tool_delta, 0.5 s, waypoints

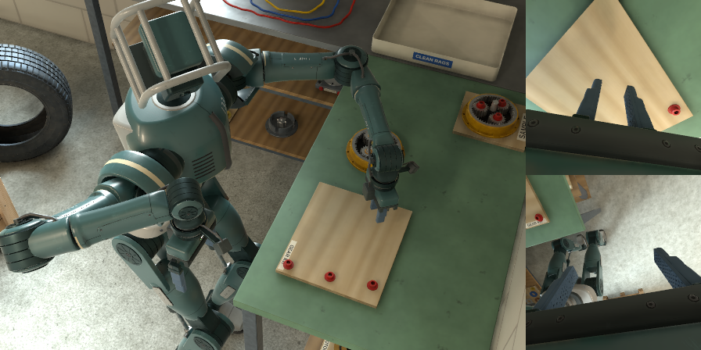R -155 1165 761, 0 100 0, -43 0 -90, 110. L 272 1405 1069, 0 100 1, 22 1 -97, 34. Base. Camera 1500, -1 76 65, 100 2 0

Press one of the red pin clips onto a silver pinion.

R500500500500500500500 L445651511500500501500 B500500500
